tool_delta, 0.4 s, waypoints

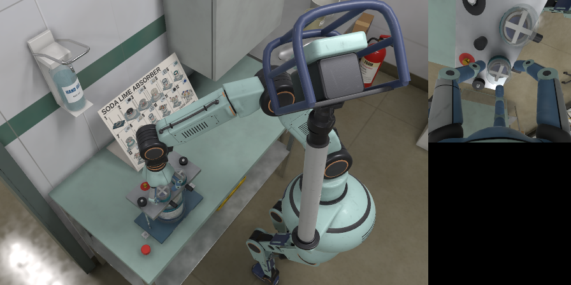R -161 1036 580, 0 100 0, 66 0 -75, 58, tips 0 -37 147, 32 19 147, -32 18 146. Base. Camera 1283, 0 80 60, 100 0 0

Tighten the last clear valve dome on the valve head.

R500500500500500405490t500505500i495497500m504498500 B500500500
